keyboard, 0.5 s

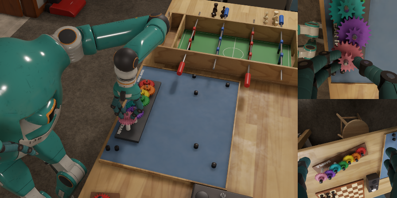R -332 701 455, 26 96 11, 36 -20 91, 126, tips 0 -75 146, 12 74 147, -12 74 147. L -71 843 796, -2 100 0, 95 1 -31, 19, tips 0 18 146, 12 -18 147, -12 -18 147. Base. Camera 952, 0 70 72, 100 0 0

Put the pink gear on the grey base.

L> f1 z13 thumb 0 15 3 index 0 -12 2 middle 0 -14 2
